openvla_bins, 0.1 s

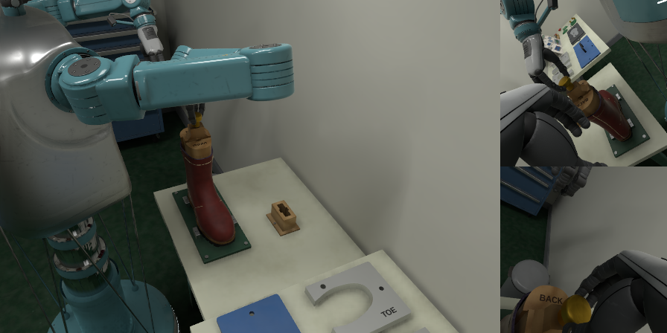R -153 -142 1114, -2 79 62, 13 -61 78, 30, tips 14 24 124, 21 70 125, 4 68 125. L -293 -286 1232, -1 78 62, -56 -52 65, 48, tips 15 -16 125, 21 -79 125, 4 -78 125. Base. Camera 924, 1 -79 -62

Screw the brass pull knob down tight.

128 128 128 128 142 138 40 126 122 130 128 132 129 128 131 129 128 128 128 128 128 128 128 128 128 128 128 128 128 128 128 128 128 128 128
